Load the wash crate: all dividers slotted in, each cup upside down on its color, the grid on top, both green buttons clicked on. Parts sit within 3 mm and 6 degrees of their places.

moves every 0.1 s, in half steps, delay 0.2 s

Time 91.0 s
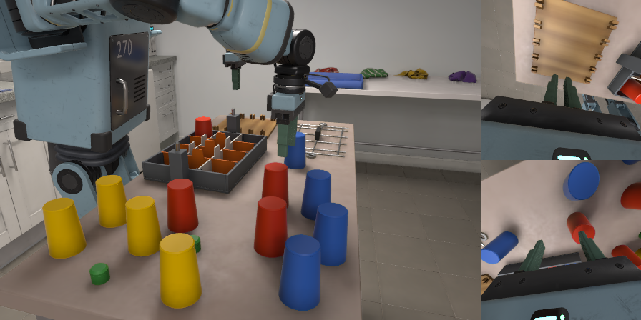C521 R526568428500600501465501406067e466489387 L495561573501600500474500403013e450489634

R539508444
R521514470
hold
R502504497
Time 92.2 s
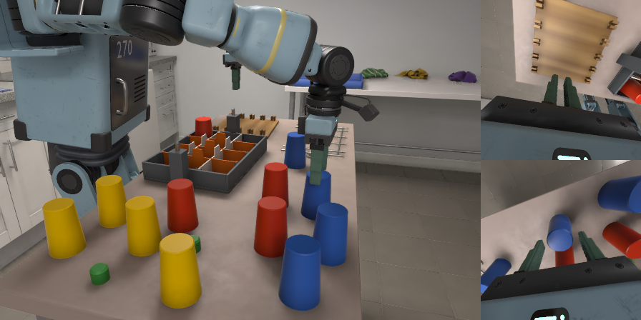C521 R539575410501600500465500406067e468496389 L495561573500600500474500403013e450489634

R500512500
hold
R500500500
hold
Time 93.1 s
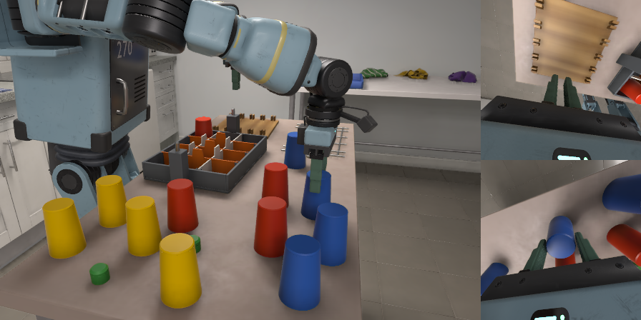C521 R539580410501600500465500406053e468499390 L495561573500600500474500403013e450489634

R500474500500500500496
R498446503
R493418509
R485400519e487438485
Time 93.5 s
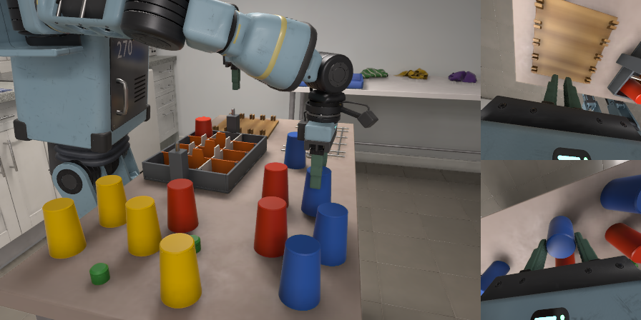C521 R539576410501600500465500406053e468498390 L495561573500600500474500403013e450489634

R474396530
R460408545
R449424559
R439446572
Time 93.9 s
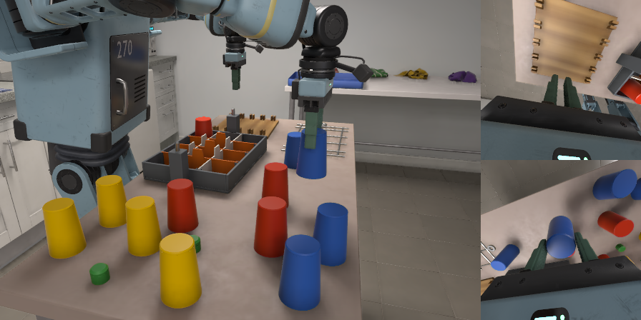C521 R534555415501600500465500406053e465486386 L495561573500600500474500403013e450489634

R431464578
R428484583e493474499
R425500586e499480507
R425510586e507488513
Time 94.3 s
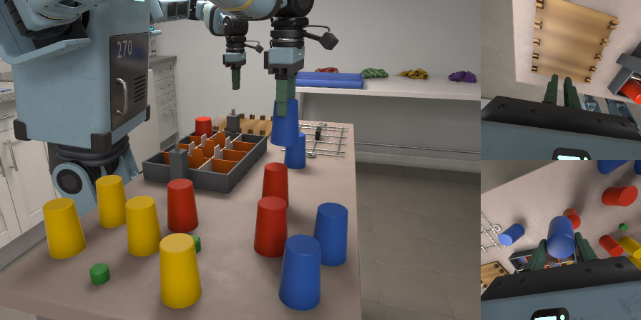C521 R520545431501600500465500406053e461478383 L495561573500600500474500403013e450489634

R426514585e511490519
R425518586e518492526
R426516585e523492533
R426516585502500501500e526494541
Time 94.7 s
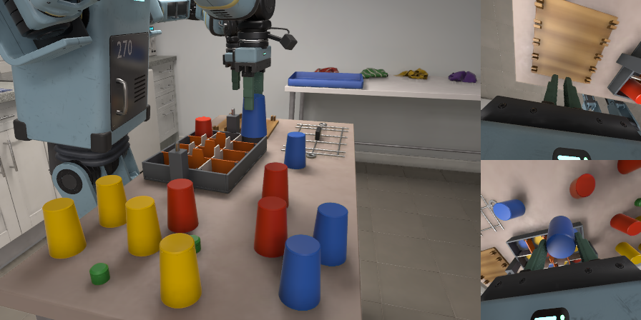C521 R504548449501600499465500406053e462474386 L495561573500600500474500403013e450489634

R425516583e529494548
R426514585e530494556
R426518585e534498564
R426516585e533498574
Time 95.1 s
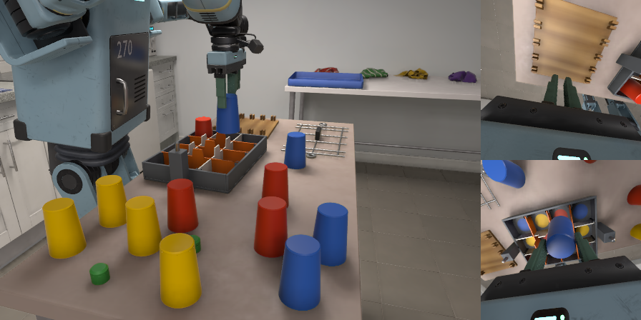C521 R488551467501600500465500406053e467472395 L495561573501600500474500403013e450489634

R426516582e533500581
R429516581e529502586
R434520575e524506587
R449524559
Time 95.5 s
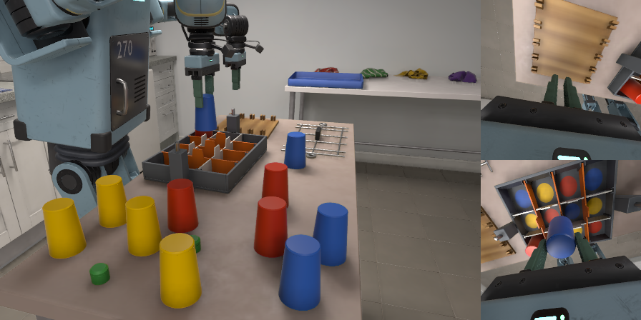C521 R472555485501600500465500406053e474472411 L495561573500600500474500403013e450489634

R470530532
R490526510
R499514502
hold
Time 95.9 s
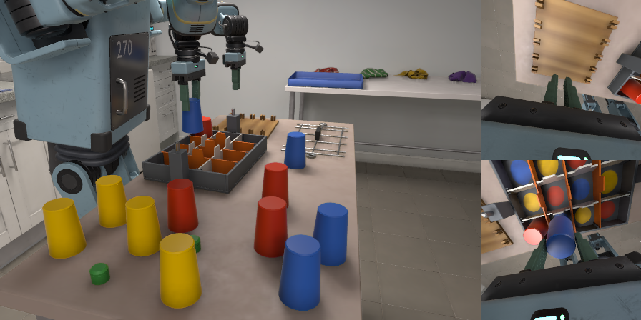C521 R463561495501600500465500406053e478474426 L495561574500600500474500403013e450489634

hold
hold
R500510500
R498526499
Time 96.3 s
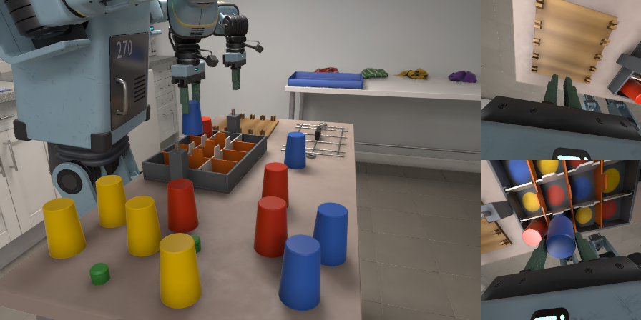C521 R463562495501600500465500406053e479476426 L495561573500600500474500403013e450489634

R498542499
R498552499
R498552499
R498548499
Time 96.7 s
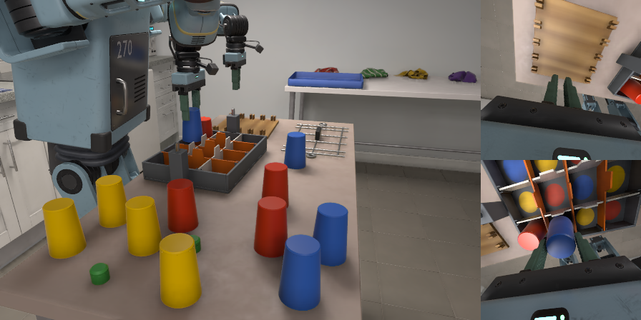C521 R463568495501600500465500406053e480479427 L495561573500600500474500403013e450489634

R500538500
R500528500
R500514500
R500504500500498500510
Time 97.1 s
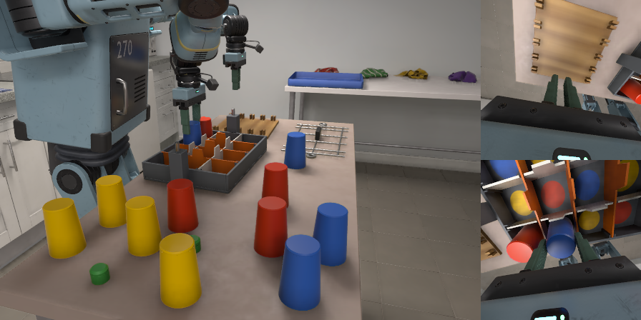C521 R463578495501600500465500406053e481486429 L495561573500600500474500403013e450489634

R500500500500498500508
R500500500500500500500
hold
R500498500
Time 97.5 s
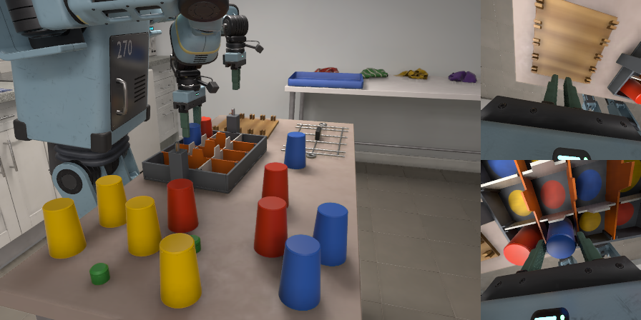C521 R463579495501600500466500406061e481487430 L495561573500600500474500403013e450489634

R500484500e498482499
R501468498
R504448495
R510442487500500500506
R525458464
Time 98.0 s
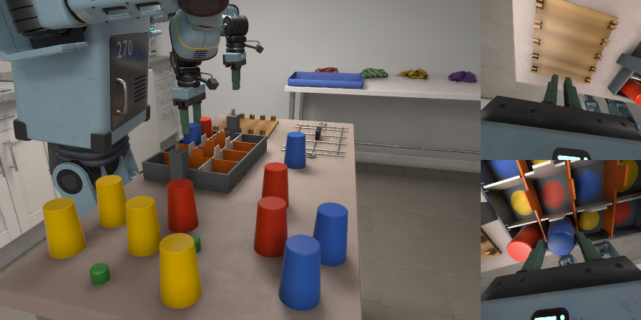C521 R463575495501600500466500406061e481484429 L495561573500600500474500403013e450489634

R544484440
R556498422
R562502414
R563504412e470496415
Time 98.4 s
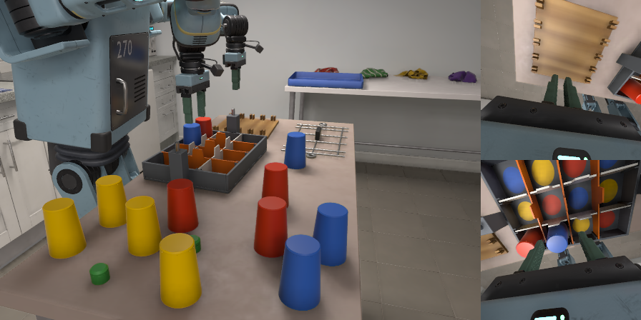C521 R468567488501600500466500406067e478478419 L495561574500600500474500403013e450489634

R563504412e468496424
R563502412e466500430
R564504411e466506436
R566502412e466506443
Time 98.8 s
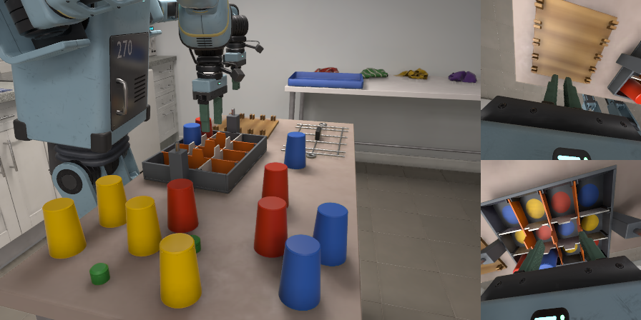C521 R481567469501600501466501406067e472478401 L495561573500600500474500403013e450489634

R563504412e468508450
R563502412
R563504412
R563504412
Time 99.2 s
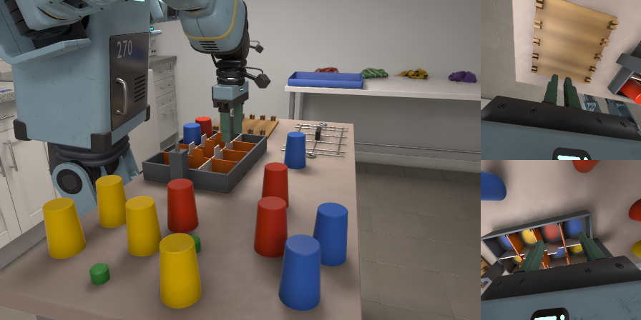C521 R495568451501600501466501406067e465479388 L495561573501600500474500403013e450489634

R562502414
R558502419
R555504426
R537510450
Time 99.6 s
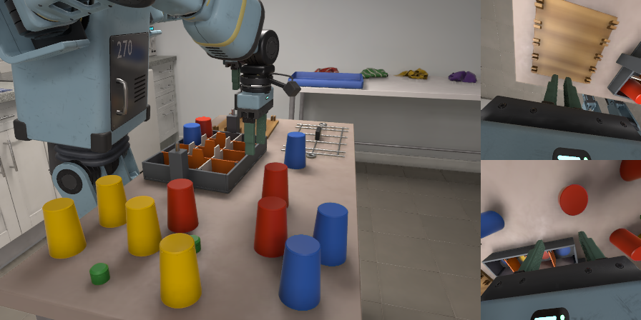C521 R509568432500600501466501406067e460483381 L495561573500600500474500403013e450489634

R520514475
R507510491
hold
hold
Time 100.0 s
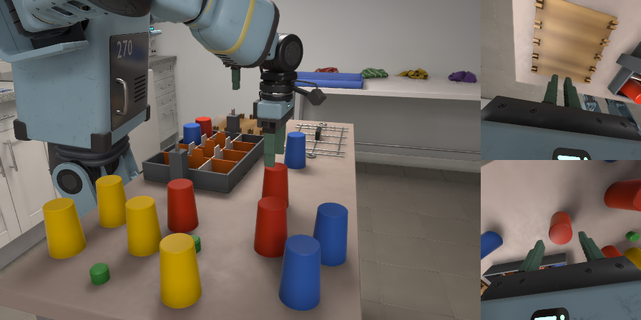C521 R517570420500600500466501406067e459486379 L495561573500600500474500403013e450489634

hold
R502510501e505498506
R503520502
R502530501
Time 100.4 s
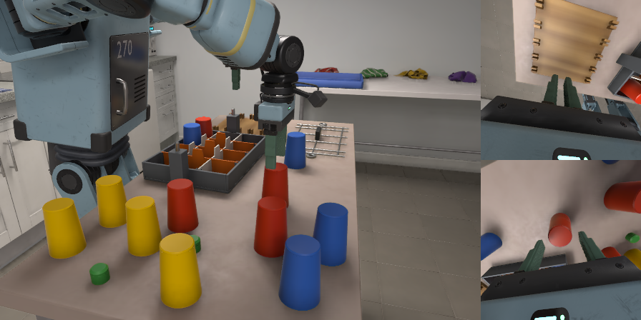C521 R518571420501600500466501406067e459486379 L495561573500600500474500403013e450489634

R500538500500502500500
R500534500
R500524500
R499512502
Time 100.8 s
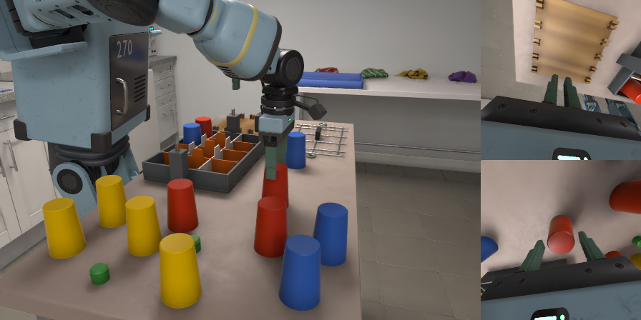C521 R518578420501600500465500406067e461488381 L495561573500600500474500403013e450488634

hold
hold
R501500498500500500483
hold
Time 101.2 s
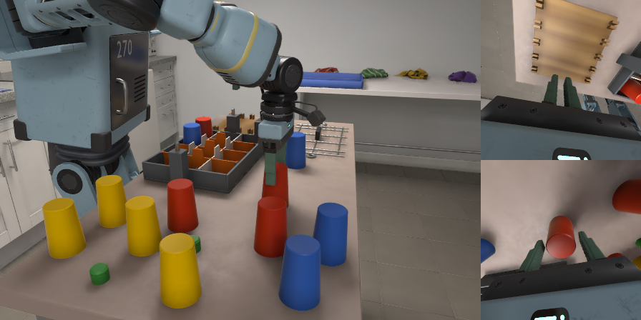C521 R518580421501600500465500406067e461490381 L495561573500600500474500403013e450488634

R500500500
hold
R499496502
R500482503500500500497
R497466508
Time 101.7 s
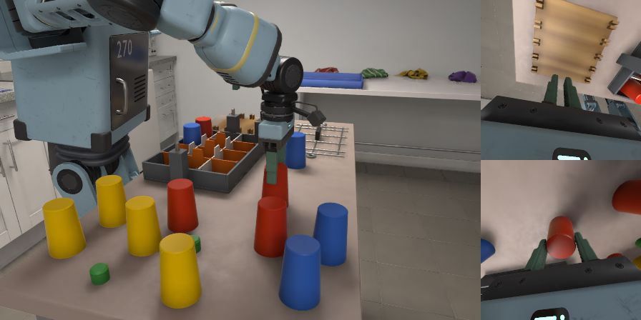C521 R518580420501600500465500406053e461490381 L495561573500600500474500403013e450489634

R485448529
R471440553
R459448579e508460516
R450468593e516466528
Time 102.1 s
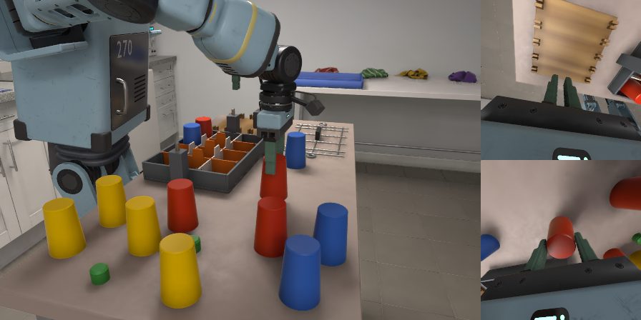C521 R517573423501600500465500406053e460487380 L495561573500600500474500403013e450489634

R449478597e523474536
R449476597
R447478598
R447476598
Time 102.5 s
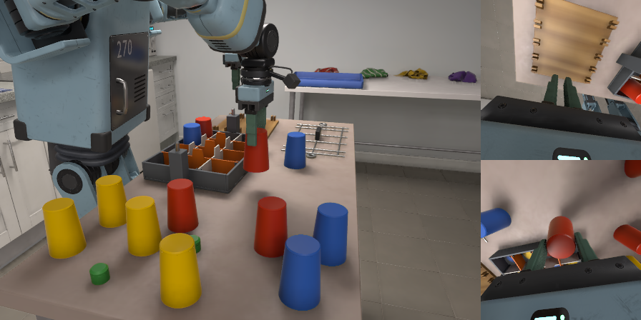C521 R507565442501600500465500406053e463479386 L495561573500600500474500403013e450488634

R448476599
R448476599e530476566
R448476599e529474573
R448480596e527480577
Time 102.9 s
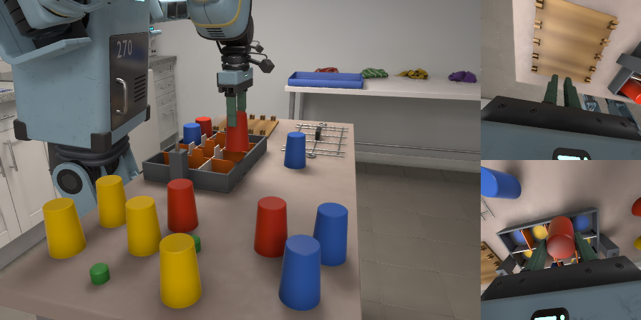C521 R495560462501600500465500406053e469475396 L495561573500600500474500403013e450489634

R454492586e523492571
R462506572e519502563
R476524544e516512545
R489532517
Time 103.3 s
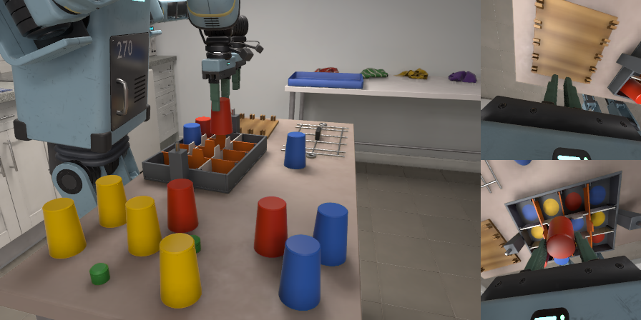C521 R484556482501600500465500406053e475471412 L495561574500600500474500403013e450489634

R498522503
hold
hold
hold
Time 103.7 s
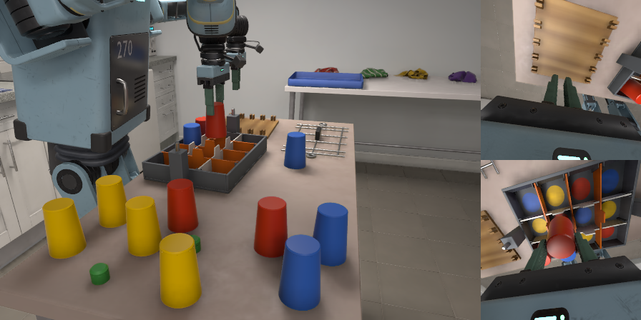C521 R481561489501600500465500406053e477474419 L495561573500600500474500403013e450489634

R500512500
R498526499
R498542499
R498552499
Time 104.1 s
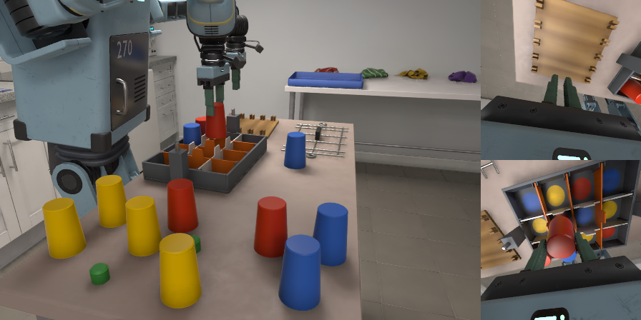C521 R481562489501600500465500406053e477474419 L495561573500600500474500403013e450489634

R498554499
R500548500
R500538500
R498528499
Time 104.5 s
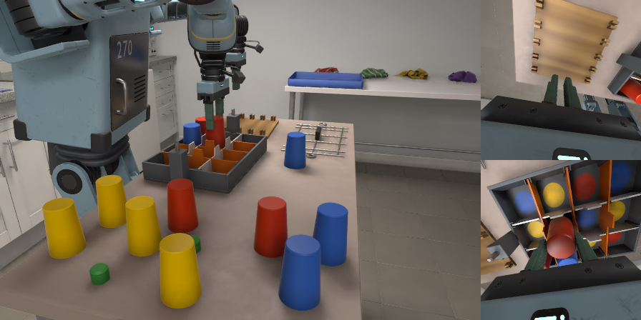C521 R480573488501600500465500406053e479481421 L495561573500600500474500403013e450489634

R500512500
R500504500500498500508
hold
R500502500500500500500
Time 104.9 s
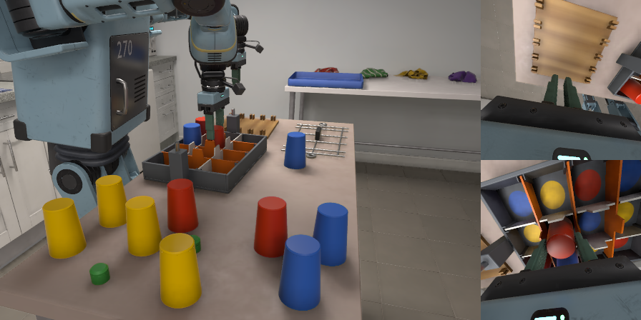C521 R480579488501600500465500406053e480485422 L495561573500600500474500403013e450489634

hold
R500496500
R500482500
R500464497e495470494
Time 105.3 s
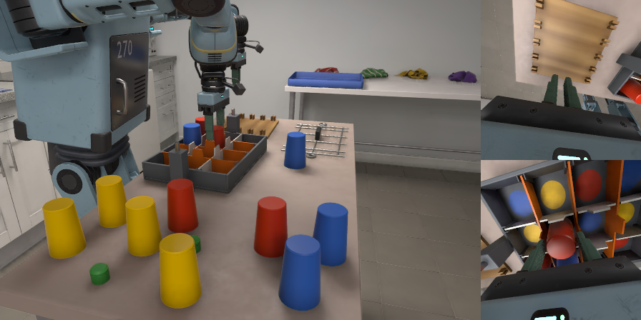C521 R480579488501600500465500406061e480485422 L495561573500600500474500403013e450489634

R499438492e488454483
R496420479e480446464
R489432449e472452438
R480462418500500500506e467468419
